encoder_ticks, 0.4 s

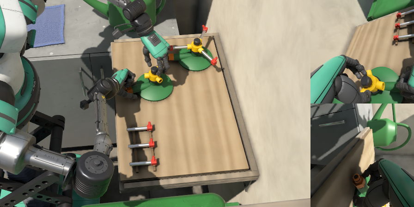R joints 83 23 -100 115 27 -44 5, 417 138 39, 66 10 -75, -14 99 1, 25, tips 15 19 124, 15 75 126, 6 44 74, -10 40 66, -21 39 60. L joints 80 64 -72 112 84 -58 1, 499 173 121, 1 1 -100, -70 72 0, 35, tips 15 -22 124, 24 -72 126, 6 -72 125, -10 -40 63, -22 -40 57. Torso joints 263. Base. Camera 436 -788 1191, 4 60 -80, 100 -6 1
2987,2306,906,3354,2351,1547,2104,25,15,19,124,15,75,126,6,44,74,-10,40,66,-21,39,60,2956,2780,1224,3323,2999,1382,2054,35,15,-22,124,24,-72,126,6,-72,125,-10,-40,63,-22,-40,57,263,0,0,2048

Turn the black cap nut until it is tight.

2987,2307,906,3354,2351,1547,2104,25,15,19,124,15,74,126,6,44,74,-10,40,67,-21,39,59,2961,2717,1203,3441,2625,1131,2798,35,15,-23,124,24,-73,126,6,-72,125,-10,-40,66,-22,-40,59,263,0,0,2048
